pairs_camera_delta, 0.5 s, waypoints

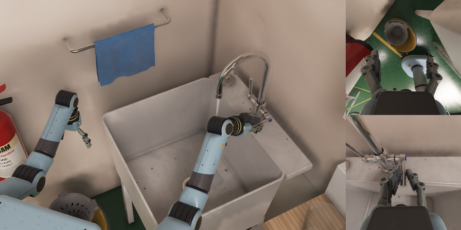R 310 32 1651, 68 -4 73, 55 69 -48, 14. L -391 111 1809, -2 72 70, 95 24 -21, 104. Camera 2196, -1 -65 -76

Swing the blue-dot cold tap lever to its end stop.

R: position x=-5 y=+9 z=+7 rotation rx=-1.4 ry=-1.3 rz=+1.0 grip=+33 | L: position x=+0 y=+0 z=+1 rotation rx=-0.1 ry=+0.0 rz=+0.0
